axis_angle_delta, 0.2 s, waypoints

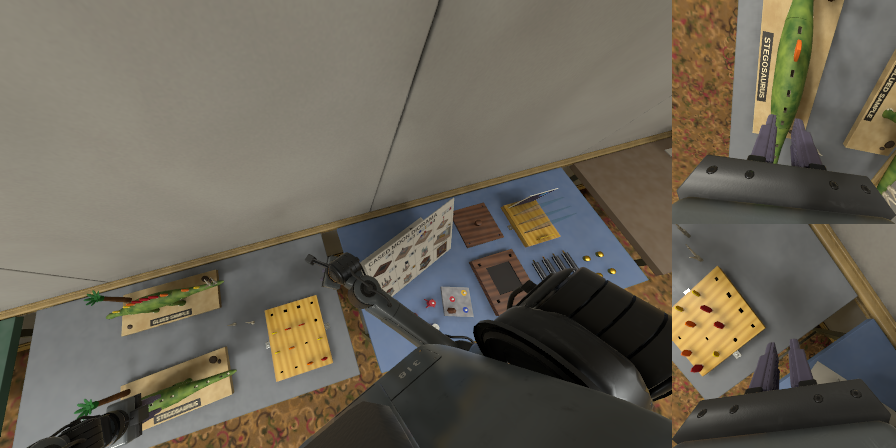R 324 -67 189, 21 21 -96, 71 -70 0, 18. L 292 561 184, 0 0 -100, 97 -26 0, 23. Base. Camera 206 -31 994, 30 -20 -93, -56 -83 0

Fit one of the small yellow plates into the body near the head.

right position: 0.0 0.0 0.0
left position: -1.2 -5.1 -1.0; rotation: -0.70 0.28 -0.66 0.4
base: 0.0 0.0 0.0
